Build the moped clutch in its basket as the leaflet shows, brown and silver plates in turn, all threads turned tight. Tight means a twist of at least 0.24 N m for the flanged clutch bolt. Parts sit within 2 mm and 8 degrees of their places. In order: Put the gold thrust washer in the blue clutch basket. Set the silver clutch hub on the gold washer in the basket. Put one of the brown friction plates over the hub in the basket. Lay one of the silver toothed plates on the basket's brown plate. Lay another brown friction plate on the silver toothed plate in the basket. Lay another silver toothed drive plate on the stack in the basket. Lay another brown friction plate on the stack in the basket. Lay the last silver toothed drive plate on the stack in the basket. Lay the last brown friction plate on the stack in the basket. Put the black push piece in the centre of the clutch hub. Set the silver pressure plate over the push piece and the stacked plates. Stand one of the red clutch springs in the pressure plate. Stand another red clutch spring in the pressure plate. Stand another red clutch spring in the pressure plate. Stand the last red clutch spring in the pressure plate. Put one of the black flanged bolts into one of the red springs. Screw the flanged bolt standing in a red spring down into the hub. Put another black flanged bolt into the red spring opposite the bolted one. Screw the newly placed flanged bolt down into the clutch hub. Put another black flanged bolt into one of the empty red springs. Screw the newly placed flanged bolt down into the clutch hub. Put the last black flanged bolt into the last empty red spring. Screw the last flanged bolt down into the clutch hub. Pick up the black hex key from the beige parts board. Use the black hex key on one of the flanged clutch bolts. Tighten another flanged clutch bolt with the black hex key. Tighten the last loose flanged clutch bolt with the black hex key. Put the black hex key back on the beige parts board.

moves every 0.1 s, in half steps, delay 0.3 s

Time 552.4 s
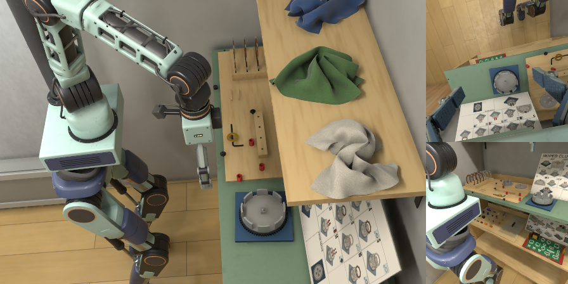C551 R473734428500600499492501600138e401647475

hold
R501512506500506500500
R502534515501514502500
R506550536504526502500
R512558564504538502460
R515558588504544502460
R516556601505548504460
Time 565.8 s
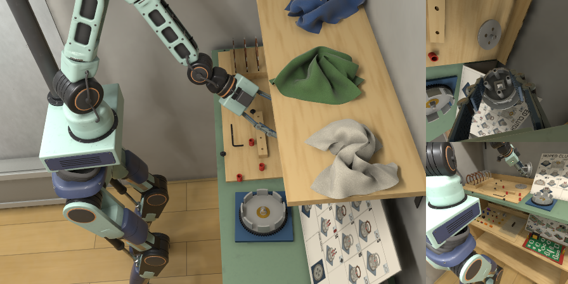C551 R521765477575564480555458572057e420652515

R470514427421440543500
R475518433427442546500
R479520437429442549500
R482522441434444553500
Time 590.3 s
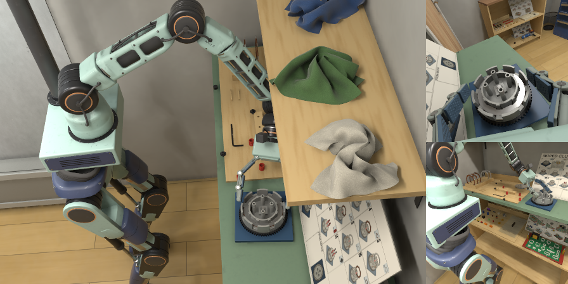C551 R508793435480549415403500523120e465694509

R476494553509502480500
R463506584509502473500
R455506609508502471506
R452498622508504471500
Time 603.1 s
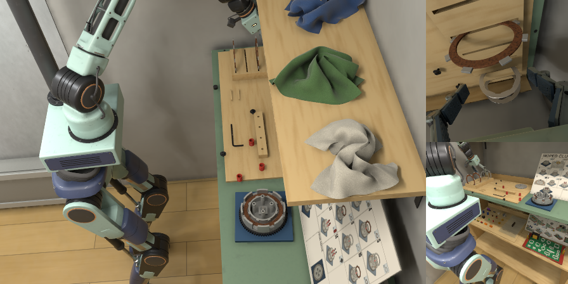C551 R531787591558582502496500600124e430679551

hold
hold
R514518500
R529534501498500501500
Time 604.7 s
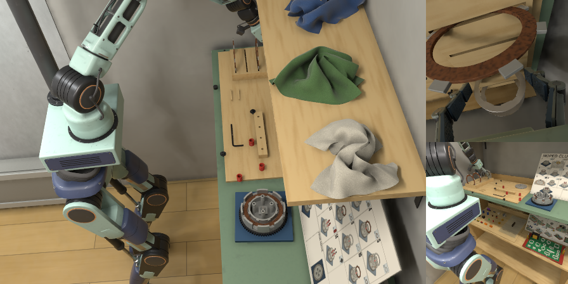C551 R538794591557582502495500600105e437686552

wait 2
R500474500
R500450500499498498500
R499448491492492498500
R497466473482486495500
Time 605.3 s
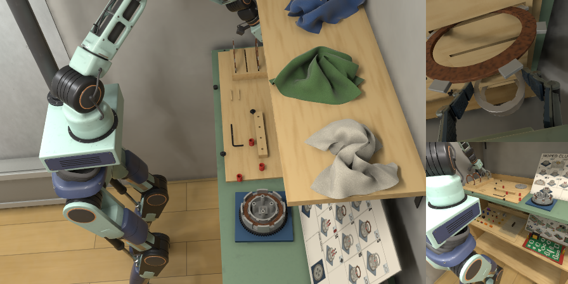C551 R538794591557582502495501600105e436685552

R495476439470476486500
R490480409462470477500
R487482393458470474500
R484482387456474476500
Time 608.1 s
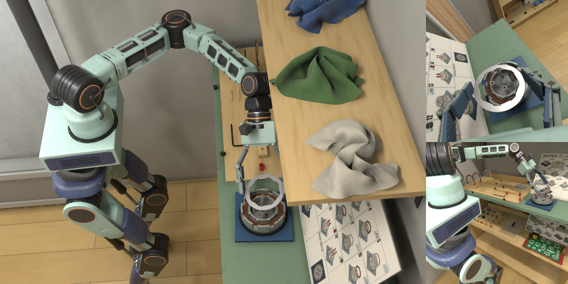C551 R508786437491563423402509519105e454747552

hold
hold
R500500500500500500500
R500500500
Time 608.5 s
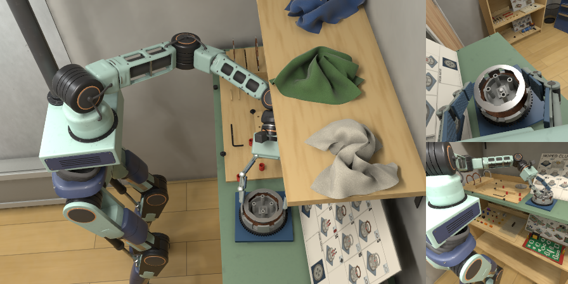C551 R508790434482556419402501522105e454752550

R500506500
R498518504499500503500
R498520504
R499510503499500503500
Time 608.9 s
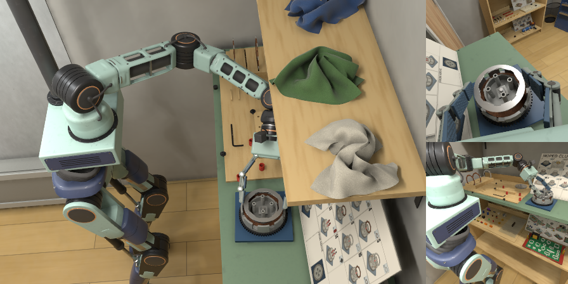C551 R508791434482556419402501522105e454752550

hold
hold
R500500500500500500515
hold
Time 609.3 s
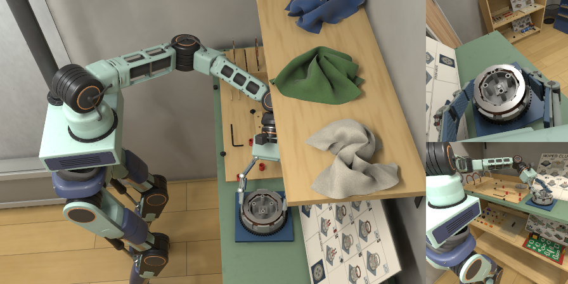C551 R508793435481555419402499522105e454754550

hold
hold
hold
hold
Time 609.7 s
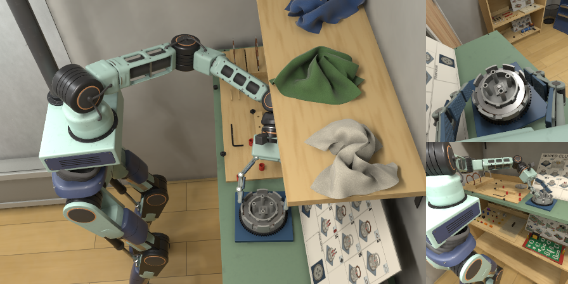C551 R508794435481555419402499522120e454754550

R499478498
R498456501503496501500
R498456515511478507500
R498472534521458511500
R498484560523442507500
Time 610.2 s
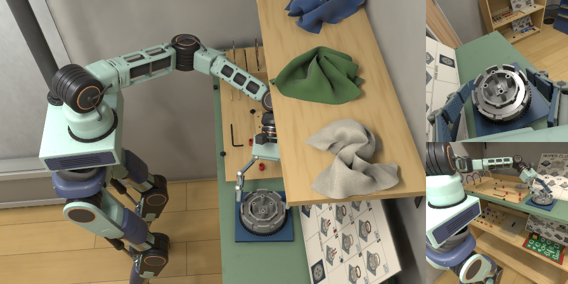C551 R508790435481555419402499521120e454751551

R497490585521432499506
R495492609515430490500
R495494619512434485500
R495496605507450484500e406364516
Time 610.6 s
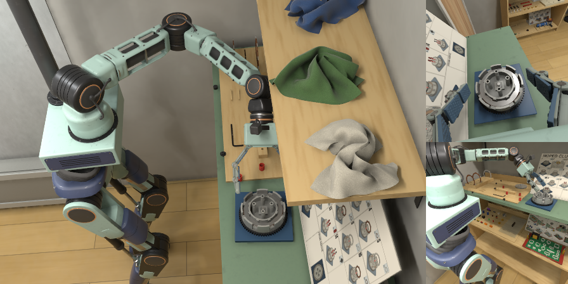C551 R508785444506566426401494486120e442729565

R496496583500464486500e427404501
R497496582499470487500e430460513
R495494590500470486500e416536543
R497492604499466484500
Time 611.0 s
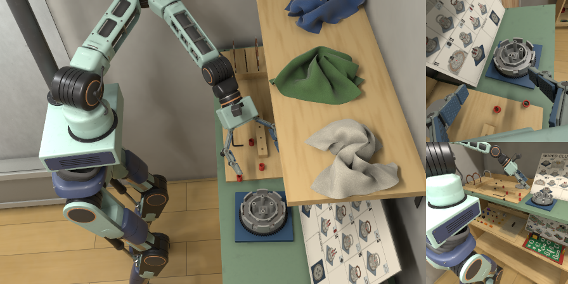C551 R507784468544568441416507446126e422701571

R501490618498464482500
R499490626498466482500
R496490630496468486500e380558519
R494490629496470490500e394534505
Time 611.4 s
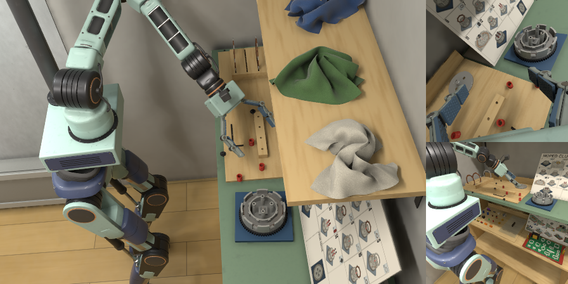C551 R507782489564561453433514427126e400713582

R492490630497472495500e405506496
R489490630494472499500e422480488
R487492629494472501500
R485494627494474506500
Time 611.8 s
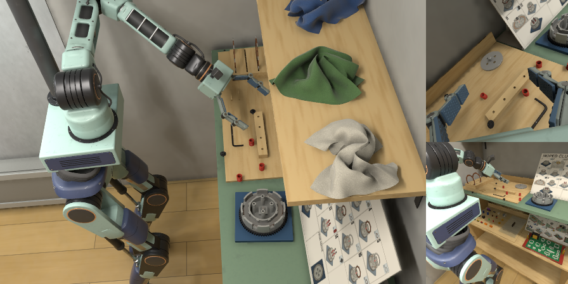C551 R506780517578554469453518413126e377721584

R484496628492474510500
R483500619493476511500
R483502605494478513500
R484506595494480513500
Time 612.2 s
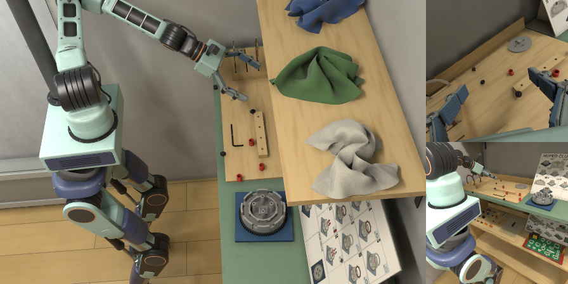C551 R504778546582554482471512405126e367705579

R483510601493478516500e596372428
R484514607495476518500e597412439
R487524600495478515500e580458466
R496532583496480512500e558494492
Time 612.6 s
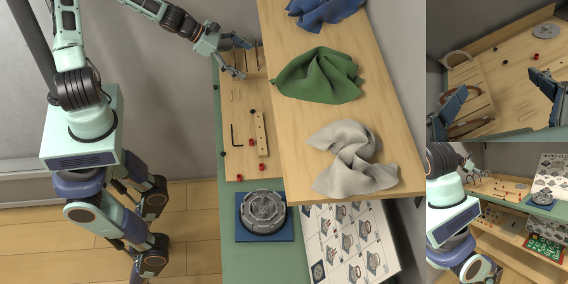C551 R501779569579561492486504401126e381677566

R509536551498484508500
R514528522500490504500
R507514507
R503504501
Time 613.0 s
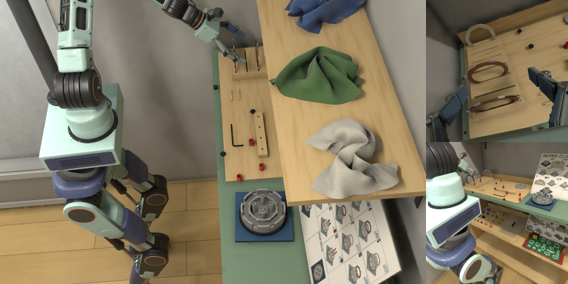C551 R500785588573569500501499400126e394674562

hold
hold
hold
R514516503
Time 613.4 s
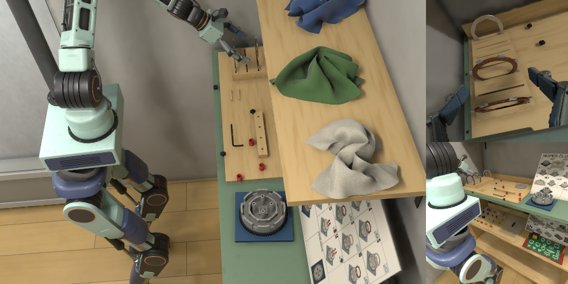C551 R501787590572569503504500400126e395676564

R528530506
R532532506
R525524503
R514514500
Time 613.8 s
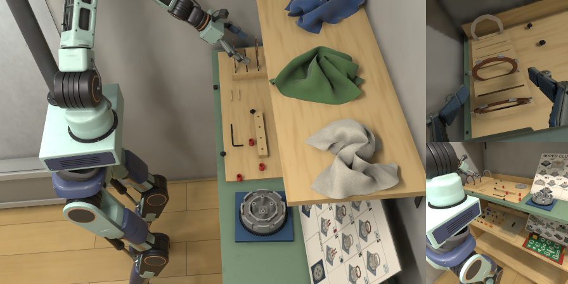C551 R503790590572569503504500400126e396679566

hold
hold
hold
R500500500500500500477
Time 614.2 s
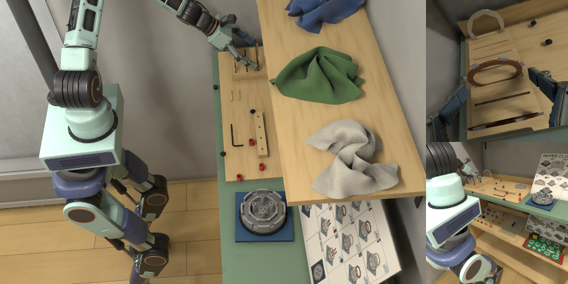C551 R508794590572569502504500400126e398683569

hold
hold
hold
hold
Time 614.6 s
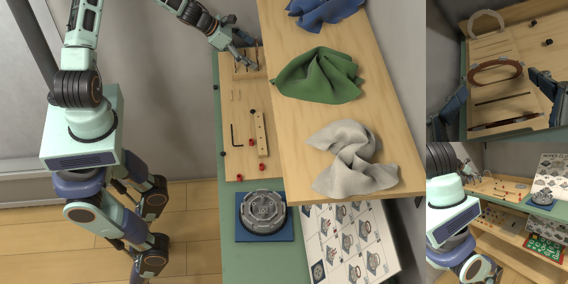C551 R508794590572569503504500400122e398683569

hold
hold
hold
R501476502
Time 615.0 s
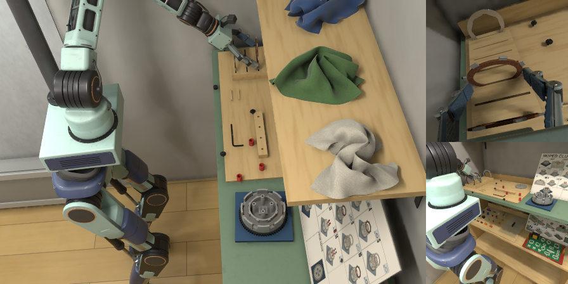C551 R508794590572569503504500400108e398683569

R500452500
R500446493507508503500
R502452485515518505500
R502458461527534505500
R501462431538552507500
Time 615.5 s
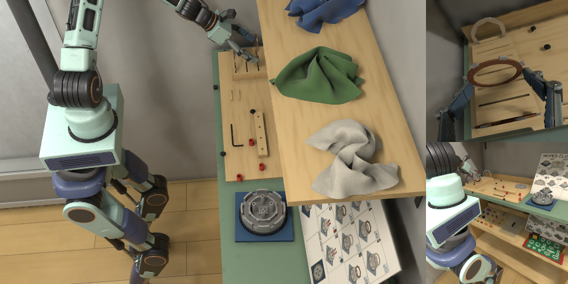C551 R508786590572570502502502400108e401675562

R504468405543562508500
R506478385546568509500
R508486377546570506500
R507490375544572506500
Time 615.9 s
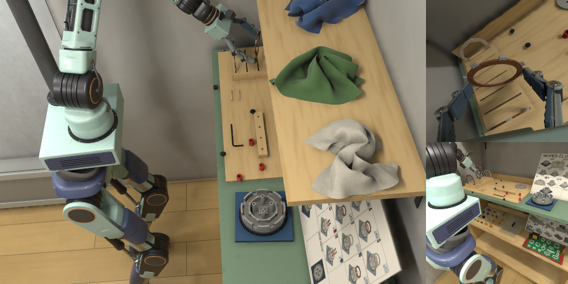C551 R508778576569573496467527409108e403665552

R507496375540570503500
R507500375539570502500
R505500376538570497500
R505502376537568495500
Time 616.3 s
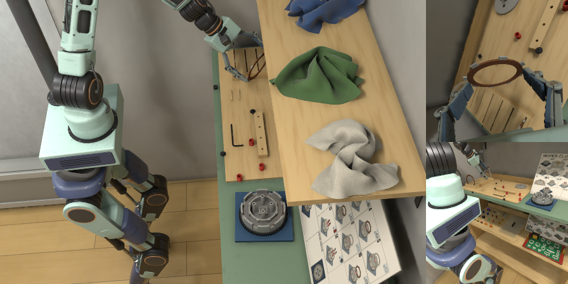C551 R509776549562578488428550452108e405659542

R505504376535568492500
R507506375534570490500
R506506378532568487500
R505508376531568485500
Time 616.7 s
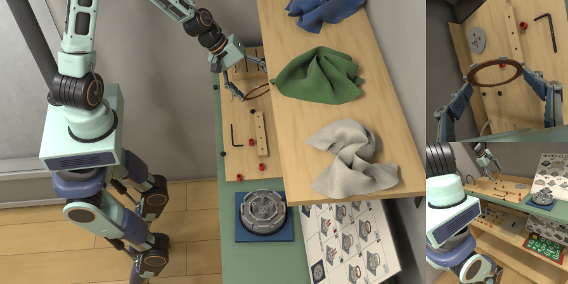C551 R509776522557580480420559510108e409657537

R505508376532568483500
R504510375530570481500
R502510376531568478500
R503510377530568476500
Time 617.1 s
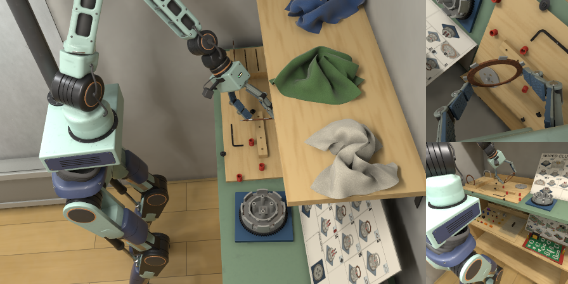C551 R510778495553580471446558561108e416658534

R501512377530568472500
R502516379530568469500
R500518380531568466500
R498520381531570466500
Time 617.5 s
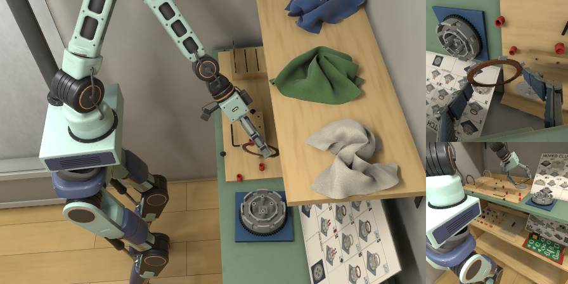C551 R510780468551578463497545589108e427660527

R497526393528566466500
R497530412526560467500
R496534441521546473500
R498530471514530482500
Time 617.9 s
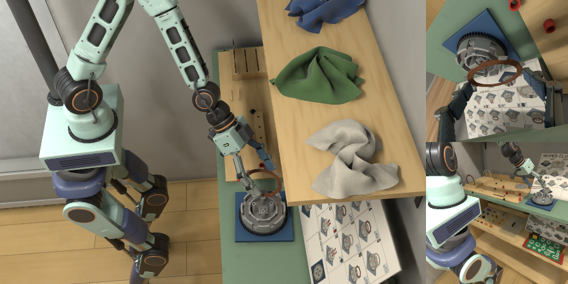C551 R509785442549574454552518584108e439664516

R499518491506516491500
hold
hold
hold
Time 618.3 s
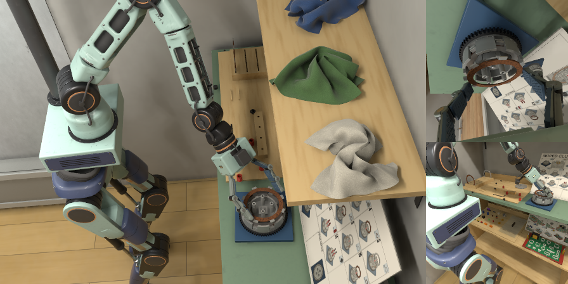C551 R508791433548572449573500569108e446669510

R498508501502498499500
R498516501
hold
R500504500
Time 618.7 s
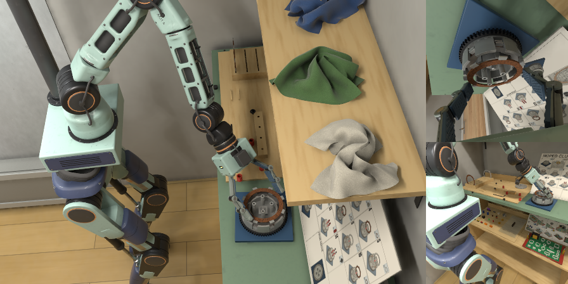C551 R508792434548572450573500569108e447669510

hold
hold
R500500500500500500515
hold
hold
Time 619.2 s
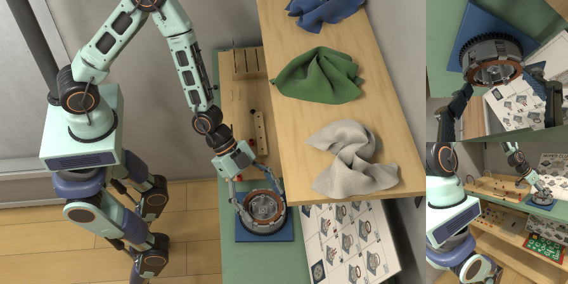C551 R508793433548572450572499569108e448670509

hold
hold
hold
R500476500
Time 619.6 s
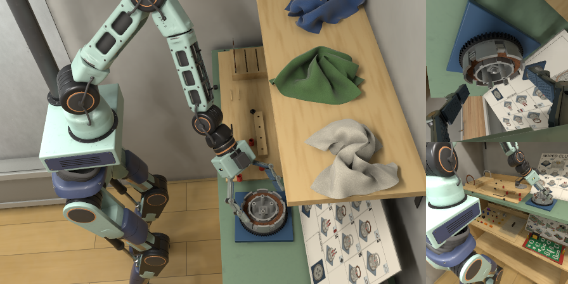C551 R508793433548572450572499569124e448669509

R499452503500498500500
R499450517504494502500
R501460535508490505500
R504470571514486508500
R506478603521482511500
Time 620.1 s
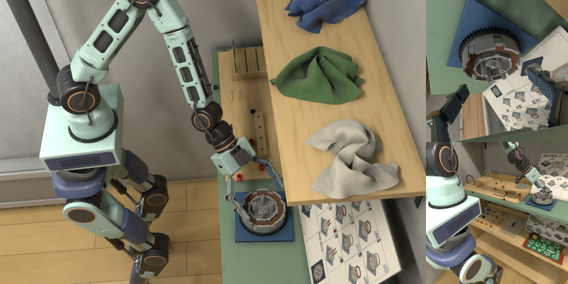C551 R508787434549572451572499570124e441664509

R509484620522480512500
R514490624521480511500
R516494631520480509500
R517494629519480507500
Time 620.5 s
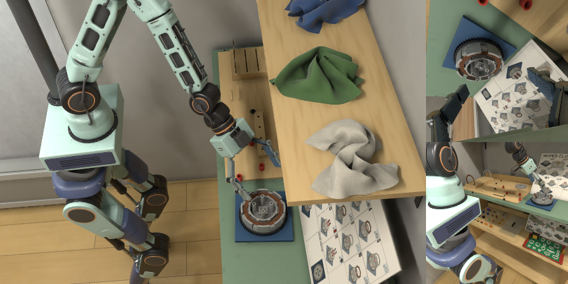C551 R509781451549580466563495577124e429655506

R520496629516480507500
R523496630515480505500
R521498631512482504500
R523496630508482502500
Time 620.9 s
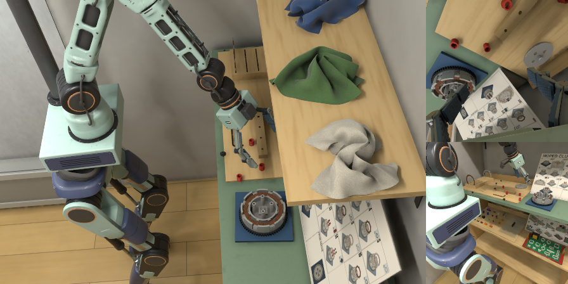C551 R513779479548586484552487585124e424652505

R524498632506480499500
R524498629505482497500
R525498626502482496500
R526500628500482496500
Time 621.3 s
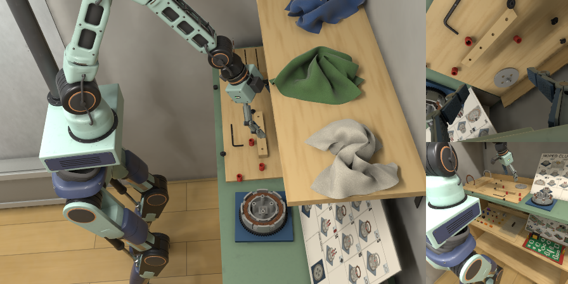C551 R519778507547588496540482590124e425654511

R526502628496482493500
R525502626495482492500
R525502631493482488500
R526504628490482488500
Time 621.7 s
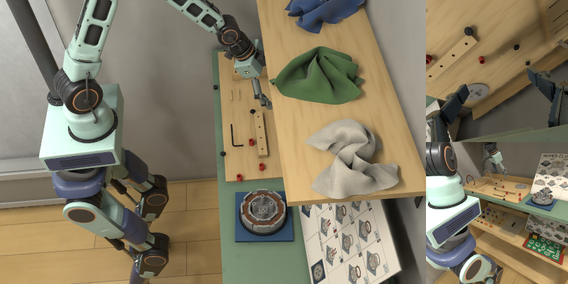C551 R525778535549587503527481594124e427659524

R526510628487482487500
R529514626487482487500
R531520620484482486500
R531526610484482486500
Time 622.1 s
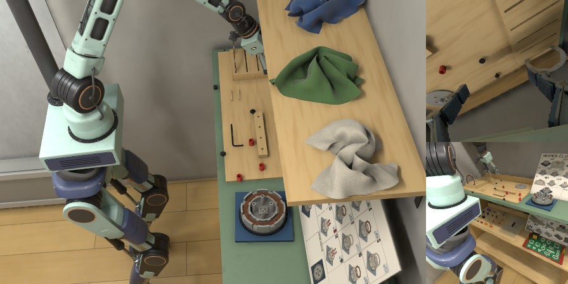C551 R532779563555583504513487598124e426669543

R527530577489486490500
R524530542494490494500
R517518515500494496500
R505506504501496497500
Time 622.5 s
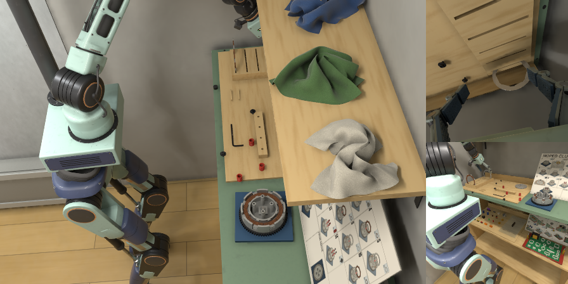C551 R539784588561579502500498600124e426685559

hold
hold
R516516499
R532532501
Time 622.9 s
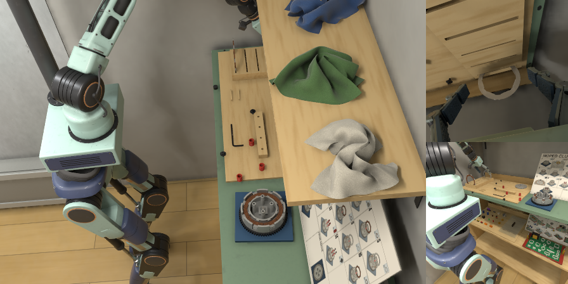C551 R541787591563578502496500600124e428687560

R533538500
R524528501
R514514500
hold
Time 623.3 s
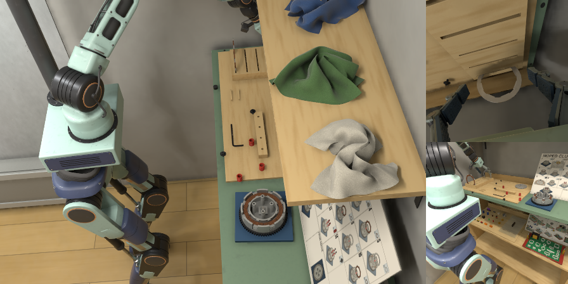C551 R546792591563578502496500600124e432693561

hold
hold
R500500500500500500476
hold
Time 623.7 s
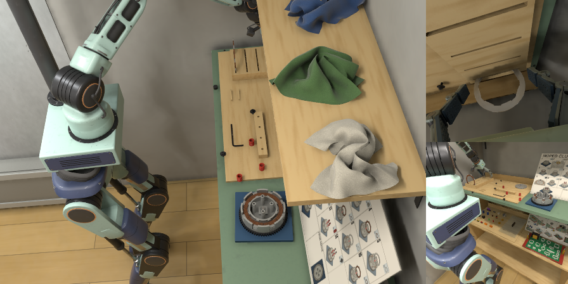C551 R548794591563578503496500600124e434695561

hold
hold
hold
hold
hold
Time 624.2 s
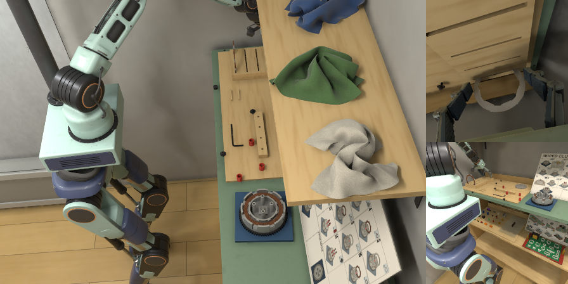C551 R548794592563578503496500600105e434695561

hold
R500476500
R499452498
R496450493492494498500
R493466481479490497500
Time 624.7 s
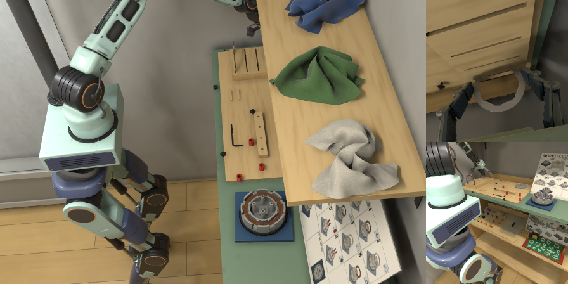C551 R548793591563578503496500600105e434694560

R485480465468488494500
R477484444459486488500
R465484418449482483500
R453482399440482479500
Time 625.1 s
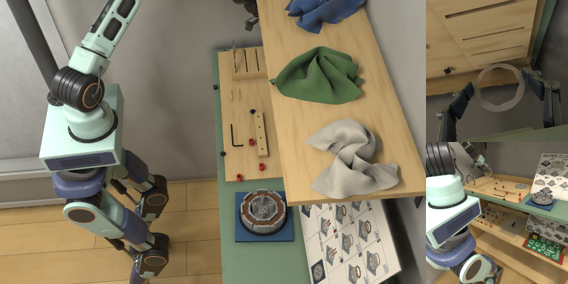C551 R546785587564576496489514598105e429689560

R449480388438486480500
R447480385437488483500
R448480384440492488500
R448480384443494491500
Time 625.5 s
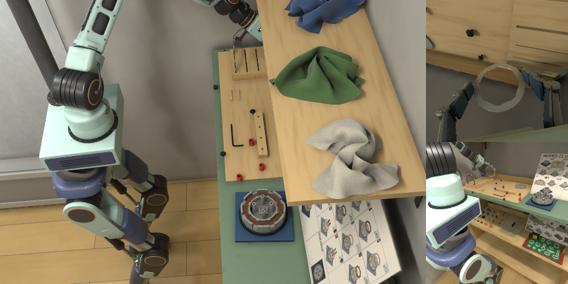C551 R536781567575562477480554582105e410692571

R447482382444498497500
R449484381446500501500
R451488380450502508500
R453488381455504512500
